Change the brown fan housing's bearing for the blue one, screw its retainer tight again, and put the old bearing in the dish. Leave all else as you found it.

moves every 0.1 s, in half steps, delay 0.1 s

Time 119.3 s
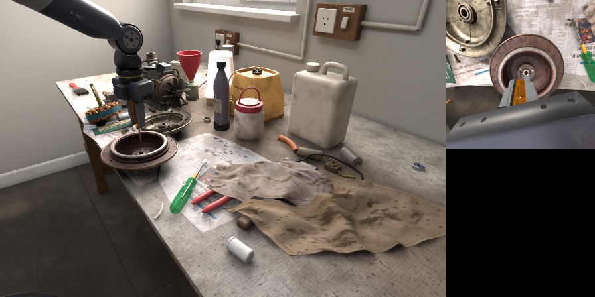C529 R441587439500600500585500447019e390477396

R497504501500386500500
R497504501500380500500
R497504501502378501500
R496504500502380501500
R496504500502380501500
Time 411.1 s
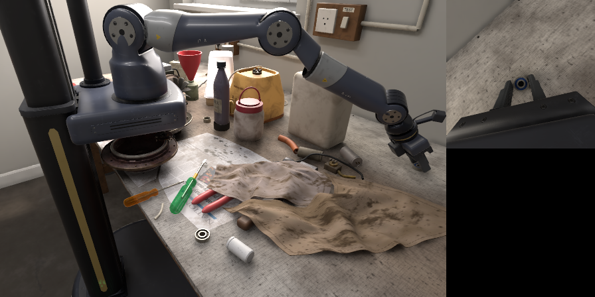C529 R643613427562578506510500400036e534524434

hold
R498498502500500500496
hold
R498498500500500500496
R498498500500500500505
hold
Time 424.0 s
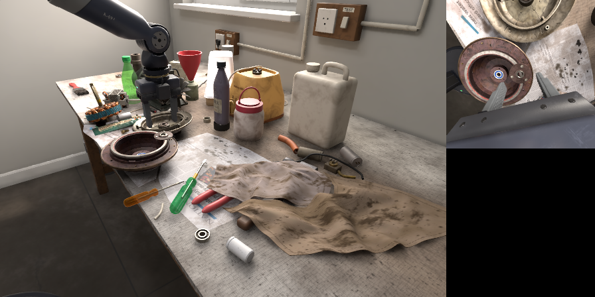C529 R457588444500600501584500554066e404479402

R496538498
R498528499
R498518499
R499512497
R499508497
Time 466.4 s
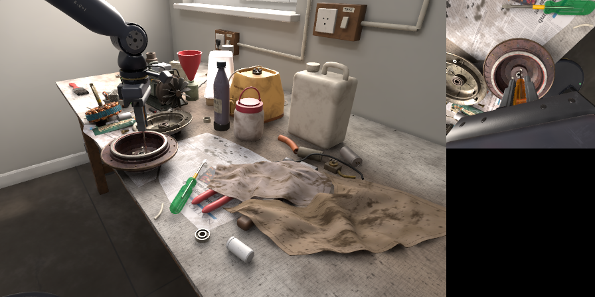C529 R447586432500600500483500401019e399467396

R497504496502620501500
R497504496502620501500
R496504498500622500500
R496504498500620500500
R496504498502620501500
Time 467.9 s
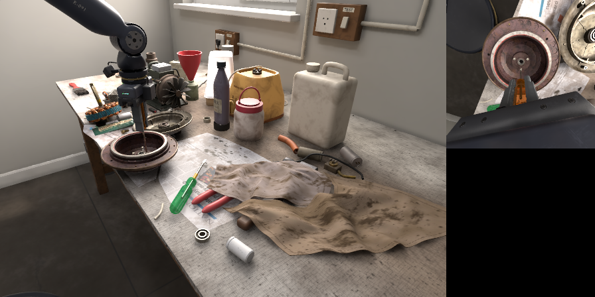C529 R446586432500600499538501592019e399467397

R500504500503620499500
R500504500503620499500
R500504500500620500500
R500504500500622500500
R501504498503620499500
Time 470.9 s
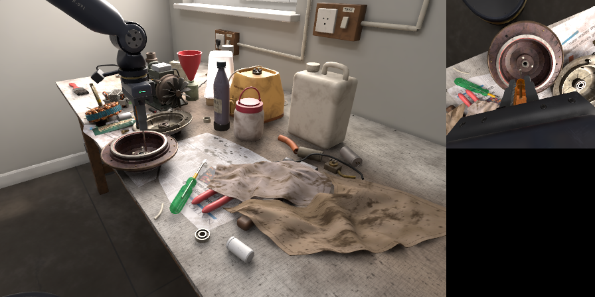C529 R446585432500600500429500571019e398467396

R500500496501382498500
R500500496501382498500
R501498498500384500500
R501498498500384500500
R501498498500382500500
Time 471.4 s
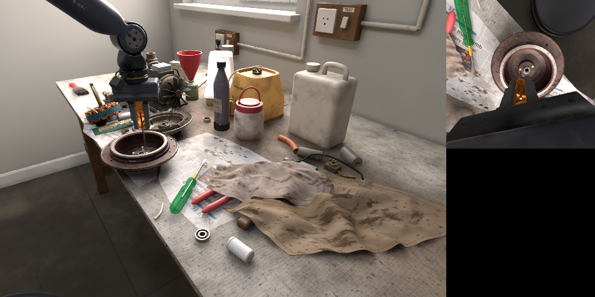C529 R446586432500600500405500468019e399467396

R501498498501380498500
R500498500501382498500
R498498499500382500500
R498498499500382500500
R498498499500382500500
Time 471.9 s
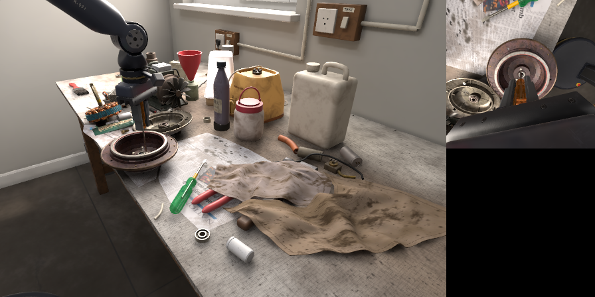C529 R447586432500600500477500403019e399467396

R498498499501390498500
R498504499501430498500
R499510497500484500500
R501506498500546500500
R499504497500596500500
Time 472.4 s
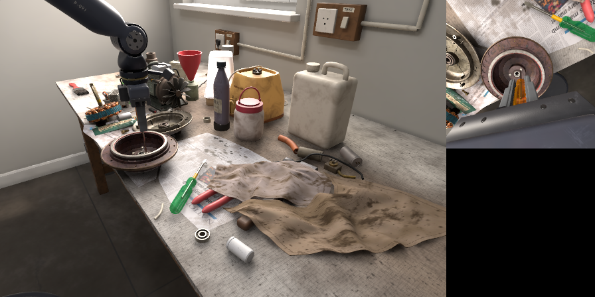C529 R447586432500600500534500406019e399467396

R499504497500616500500
R499504497500620500500
R499504497500620500500
R497504496500620500500
R497504496500620500500
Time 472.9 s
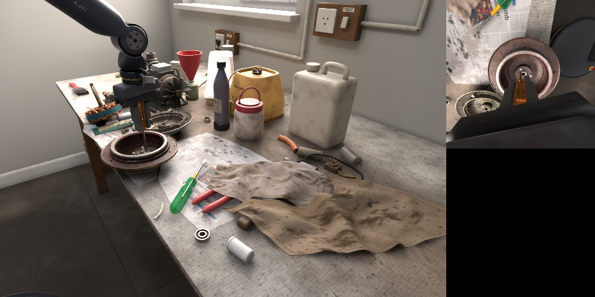C529 R446586432500600500426500433019e399467396

R497504496500622500500
R497504496500620500500
R496504498502620501500
R496504498501620503500
R498504499501620503500
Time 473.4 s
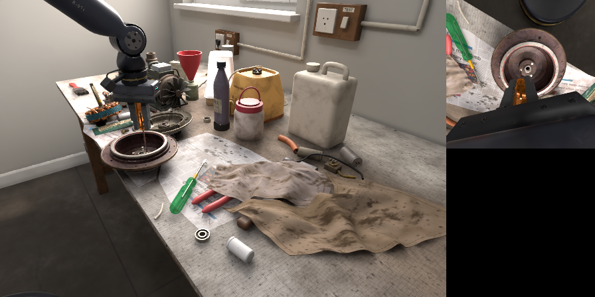C529 R446586432501600500404501528019e399467396

R497504501501620503500
R497504501502620501500
R497504501500620500500
R497504501502620501500
R497504501502620501500
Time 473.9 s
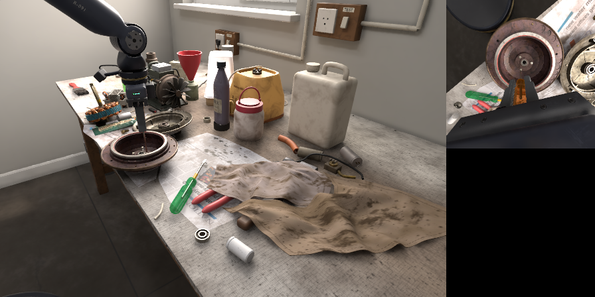C529 R446586432500600499483501599019e399467396

R498504499502622501500
R498504499502622501500
R500504500502620501500
R500504500502620501500
R500504500500620500500
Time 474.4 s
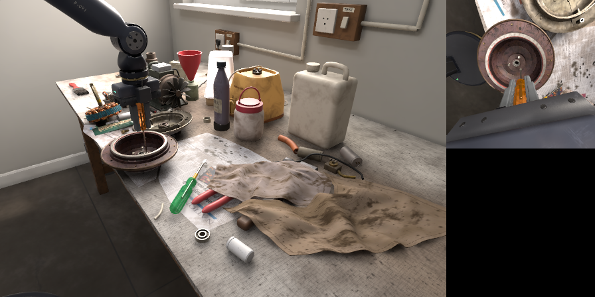C529 R446586432500600500587500549019e399468396

R500504500501622498500
R500504500501622498500
R500504500503620499500
R501504498503612499500
R501504498500572500500
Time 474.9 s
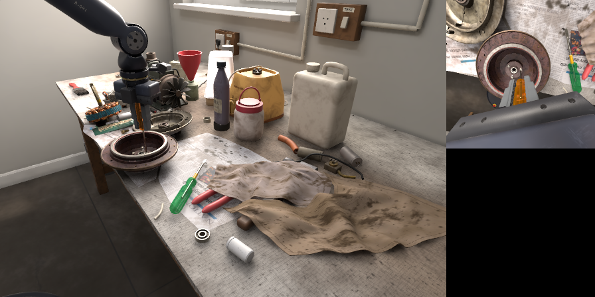C529 R447587432500600500588500453019e399468397

R500504500500526500500
hold
hold
R499504497
R499500497
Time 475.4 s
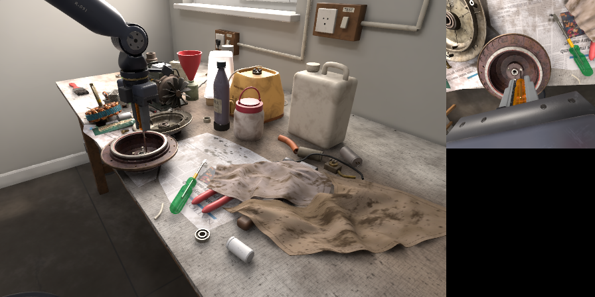C529 R447587432500600500577500436019e399468396

R499496497
R498492499500476500500
R498492499500428500500
R498496499500394500500
R498498499500384500500
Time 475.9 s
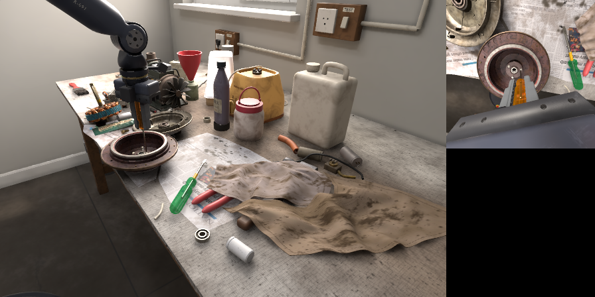C529 R447586432500600500594500467019e399467396

R498500499500382500500
R496500498500382500500
R496498498500382500500
R499498497502382501500
R499498497502382501500
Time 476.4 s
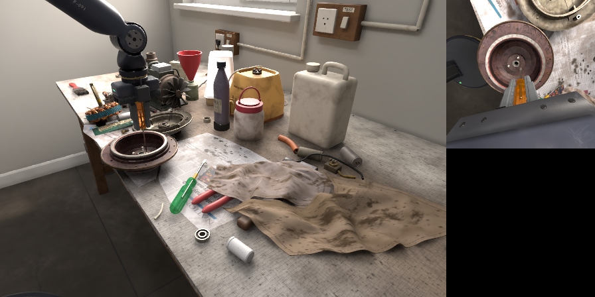C529 R446586432500600500562500578019e398467396

R499498497500382500500
R499498497501382498500
R499498497500384500500
R499498497500382500500
R499498497500382500500
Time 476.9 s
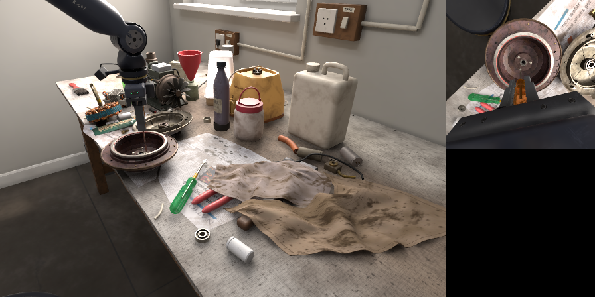C529 R446586432500600500468500595019e398467396

R498498495501382498500
R500498496501382498500
R501498498500382500500
R501498498498382499500
R499498497501382498500
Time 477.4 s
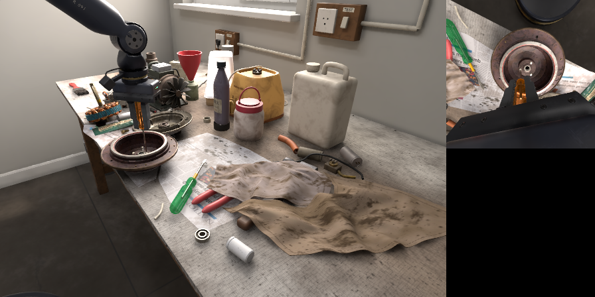C529 R446586432500600500401500512019e399467396

R499498497500382500500
R501498498500382500500
R500498500500382500500
R500498500501384498500
R500498500501382498500
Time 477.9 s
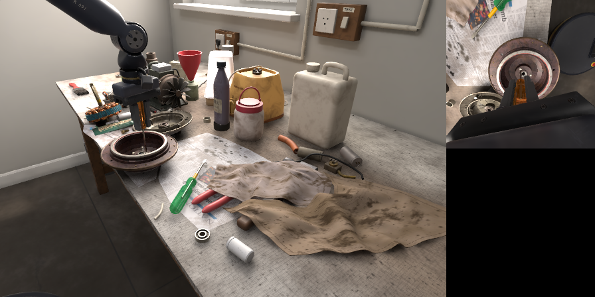C529 R447586432500600500446500416019e399467396

R498498499500380500500
R498498499500382500500
R500502500500410500500
R500508500500456500500
R499508497500516500500
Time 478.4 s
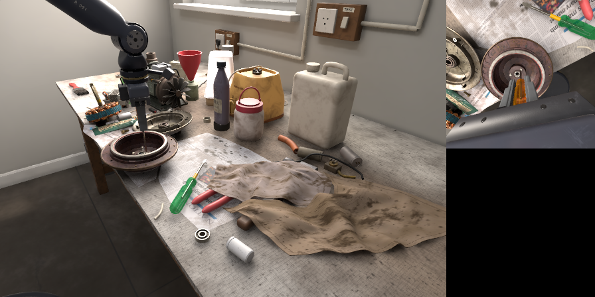C529 R447587432500600500539500408019e399468396

R497504496500574500500
R497504496500606500500
R497504496500616500500
R497504496502622501500
R497504496502620501500
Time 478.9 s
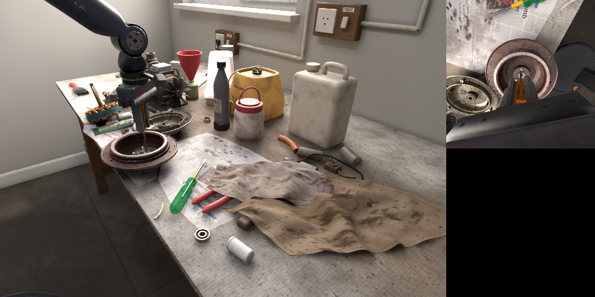C529 R447587432501600500451501413019e399467396

R496504498502620501500
R496504498501620503500
R496504500501620503500
R496504498502622501500
R496504500502622501500
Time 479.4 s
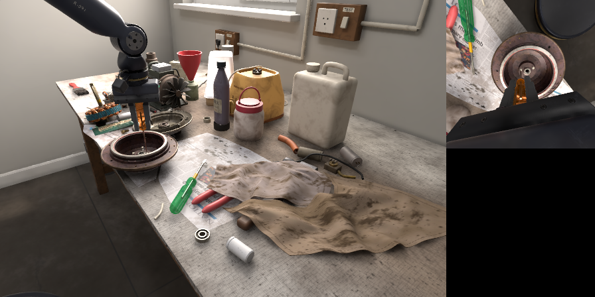C529 R446587431501600500400501494019e399467396

R497504501502620501500
R497504501502620501500
R497504501502620501500
R499504502502620501500
R499504502502622501500
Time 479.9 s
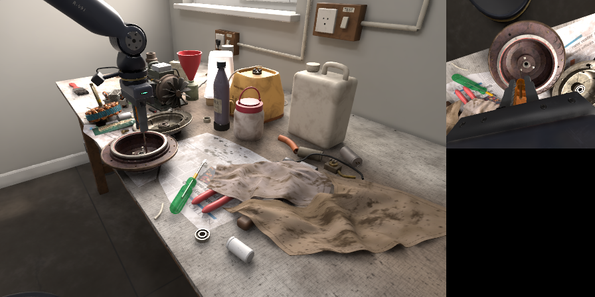C529 R446587432500600499451501587019e399467396

R499504502503622499500
R499504502503620499500
R499504502503622499500
R501504503503620499500
R502504501503620499500
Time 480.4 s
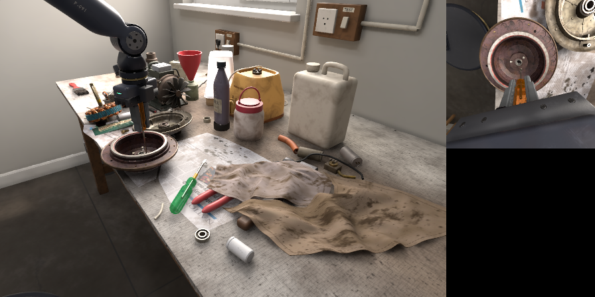C529 R446587432500600499566501575019e399468397

R502504501503622499500
R500504500503620499500
R501504498501620498500
R501504498501620498500
R501504498500622500500
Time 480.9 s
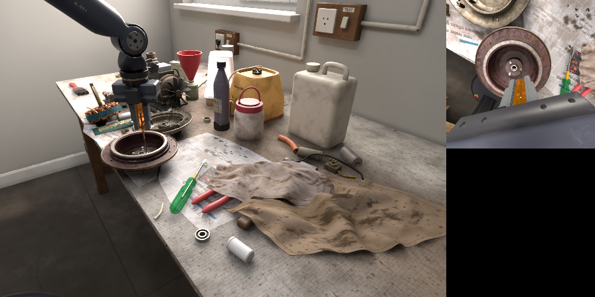C529 R446587432500600500596500473019e399468397

R501504498500594500500
R501504498501546498500
hold
hold
hold
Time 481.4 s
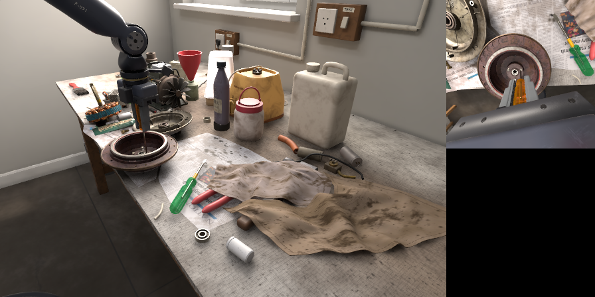C529 R447587432500600500576500436019e399468397

R499498497
R499494497500494500500
R498492499500452500500
R498494499500406500500
R498498499500386500500
R498498499500382500500
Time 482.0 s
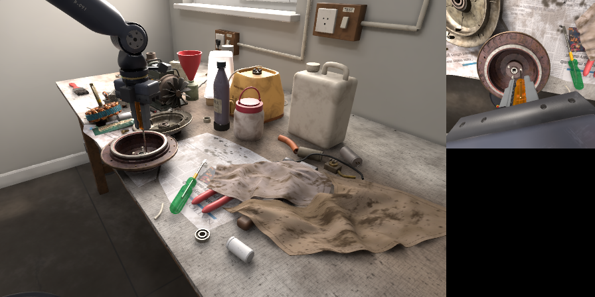C529 R447586432500600500594500467019e399467396

R496498498500382500500
R496498498500380500500
R499498497500382500500
R499498497500384500500
R497498496500382500500
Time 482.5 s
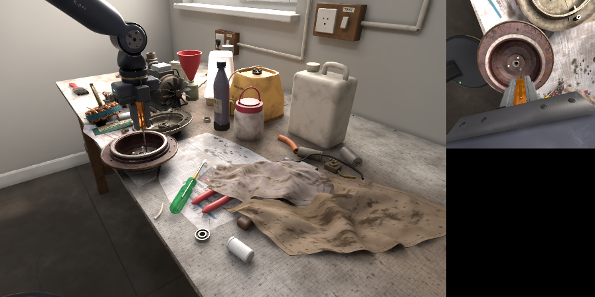C529 R446586432500600500571500571019e398467396

R497498496500380500500
R499498497500382500500
R499500497500384500500
R499500497500382500500
R499498497500382500500
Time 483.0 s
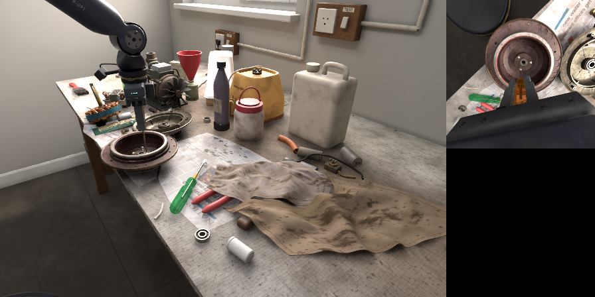C529 R446586432500600500468500595019e398467396

R499498497500380500500
R501498498500380500500
R502498496500382500500
R502498496500382500500
R499498497500382500500
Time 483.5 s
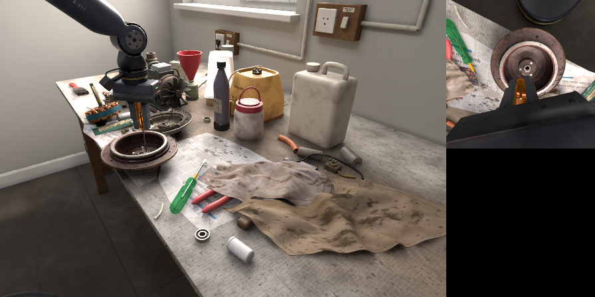C529 R446586432500600500401500512019e399467396

R498498499501382498500
R500498500501380498500
R501498498500382500500
R501498498500382500500
R500498500500382500500
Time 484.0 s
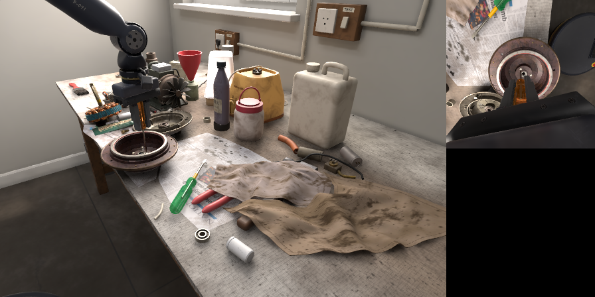C529 R447586432500600500456500410019e399467396

R498498499500382500500
R498500499500392500500
R498504499501430498500
R499508497501482498500
R499506497500546500500
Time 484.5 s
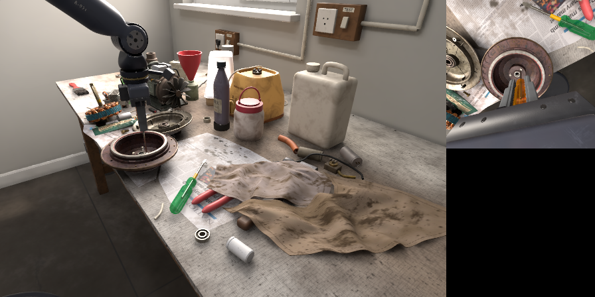C529 R447587432500600500539500408019e399467396

R499504497500596500500
R499504497500614500500
R499504497502620501500
R497504496502622501500
R497504496500620500500
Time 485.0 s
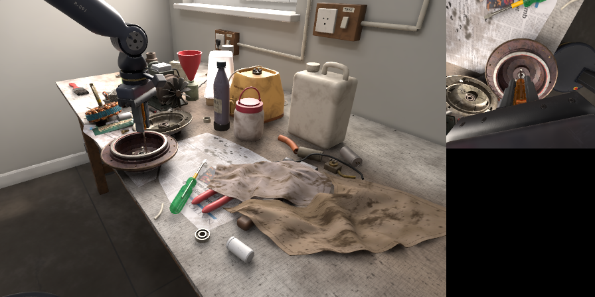C529 R447587432500600500451500413019e399467396

R496504498500620500500
R496504498501622503500
R496504498502620501500
R496504498502620501500
R498504499502620501500
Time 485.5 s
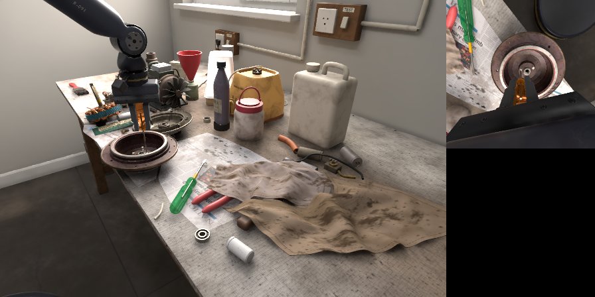C529 R446587431501600500400501494019e399467396

R497504501501620503500
R497504501501620503500
R497504501502620501500
R497504501502622501500
R497504501502622501500
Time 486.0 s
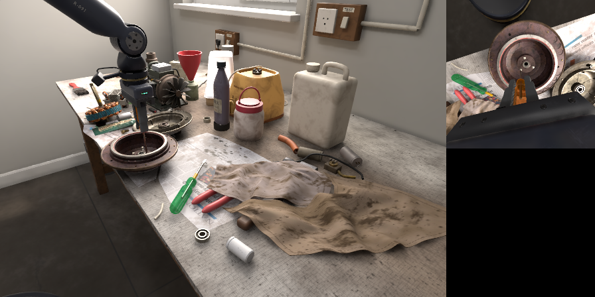C529 R446587432500600500462500592019e399467396

R499504502502620501500
R499504502502620501500
R500504500503620499500
R500504500501620498500
R502504501500620500500
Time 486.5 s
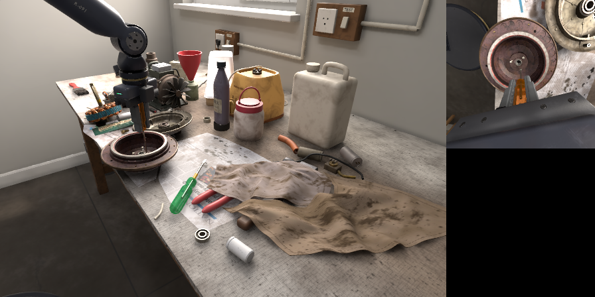C529 R446587432500600500558500582019e399468397

R502504501502620501500
R501504498503620499500
R501502498501620498500
R501502498500620500500
R499502497500610500500
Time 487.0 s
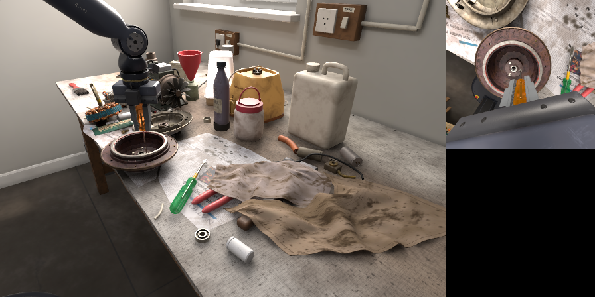C529 R447587432500600500596500472019e399468397

R499502497500568500500
R499502497500524500500
hold
hold
hold
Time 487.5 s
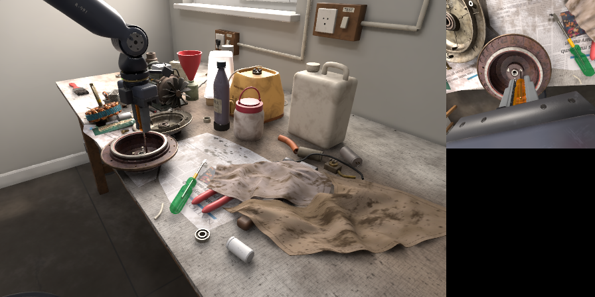C529 R447587432500600500576500435019e399468397

R499496497
R499490497500492500500
R498490499500450500500
R498494499500404500500
R498498499500386500500
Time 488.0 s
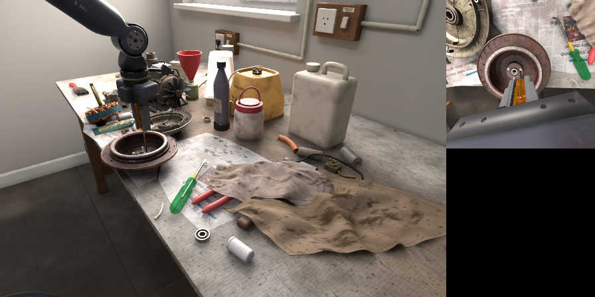C529 R447586432500600500590500457019e399467396

R496498498500382500500
R496498498500384500500
R498498499501382498500
R498498499500380500500
R497498496500382500500
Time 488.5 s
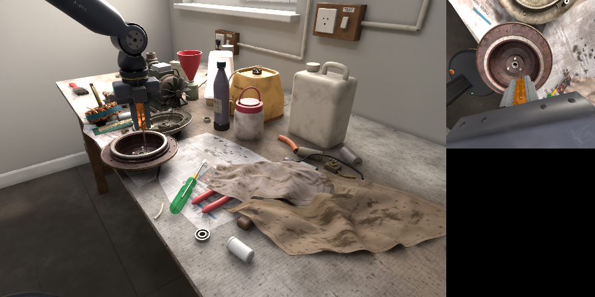C529 R446586432500600500578500562019e399467396

R497498496500382500500
R499498497500380500500
R499498497500382500500
R499498497500382500500
R499498497500384500500
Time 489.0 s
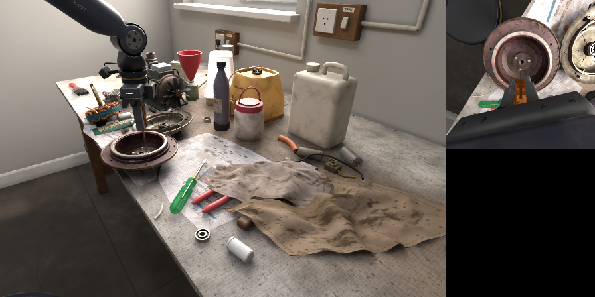C529 R446586432500600500478500597019e398467396

R499498497500384500500
R499500497500382500500
R499498497500382500500
R502498496500380500500
R502498496501382498500
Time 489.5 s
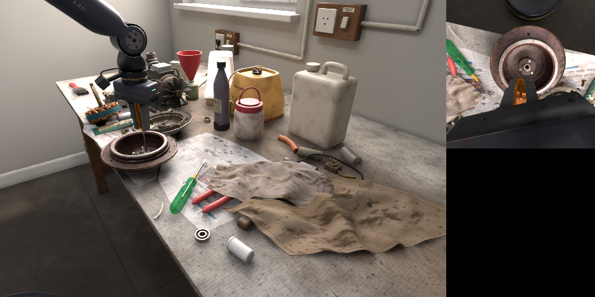C529 R446586432500600500403500523019e399467396

R499498497500382500500
R498498499500384500500
R500498500500382500500
R501498498500380500500
R501498498501382498500
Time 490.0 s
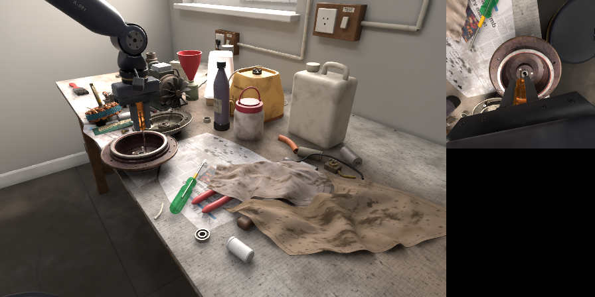C529 R446586432500600500429500430019e399467396

R500498500501382498500
R500498500500380500500
R500500500500392500500
R498504499500432500500
R497508496500484500500
